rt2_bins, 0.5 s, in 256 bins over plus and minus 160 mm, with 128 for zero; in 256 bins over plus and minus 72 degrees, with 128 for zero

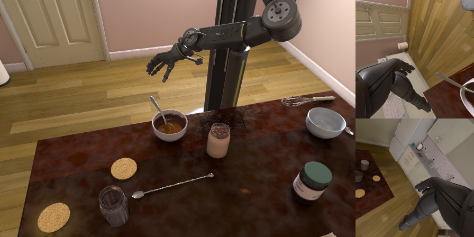R 585 22 725, 0 0 -100, 100 0 0, 81, tips 13 -10 103, 18 89 104, 3 90 105, -11 90 102, -24 88 86. L 447 131 200, 75 11 -66, 6 97 22, 81, tips 13 10 103, 17 -89 104, 3 -90 105, -11 -90 102, -23 -87 86. Camera 875 815 743, -44 -57 -69, -80 61 1

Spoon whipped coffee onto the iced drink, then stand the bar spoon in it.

0 128 128 128 128 128 128 0 128 128 128 128 128 128 128 128 128 128 128 128 128 128 128 113 131 123 187 97 91 0 128 128 128 128 128 128 128 128 128 128 128 128 128 128 128
